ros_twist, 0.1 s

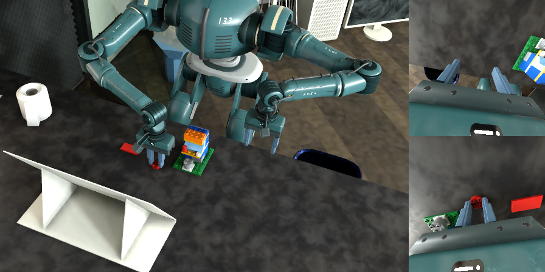R 465 -24 20, 0 0 -100, 0 -100 0, 25. L 353 283 122, 1 0 -100, 1 -100 0, 74. Base. Camera 1390 462 1169, -67 -24 -70, -37 93 4

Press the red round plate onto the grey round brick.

right_twist: {linear: {x: 0.000, y: 0.000, z: 0.060}, angular: {x: 0.00, y: 0.00, z: 0.00}}
right_gripper: {position: 0.000}
left_twist: {linear: {x: 0.000, y: 0.000, z: 0.000}, angular: {x: 0.00, y: 0.00, z: 0.00}}
left_gripper: {position: 0.074}
cmd_vel: {linear: {x: 0.000, y: 0.000}, angular: {z: 0.00}}
